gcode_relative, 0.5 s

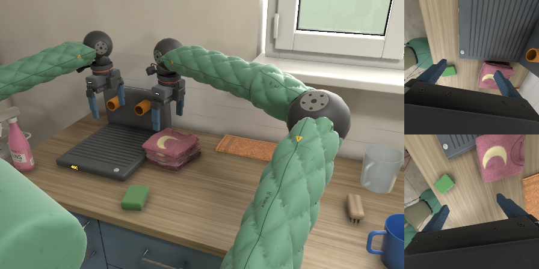R 789 162 245, 1 10 -100, 99 -13 0, 110. L 788 384 246, 0 -3 -100, 99 -13 0, 110. Camera -114 -372 744, 80 37 -47, 41 -91 -2

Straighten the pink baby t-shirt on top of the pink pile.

M2
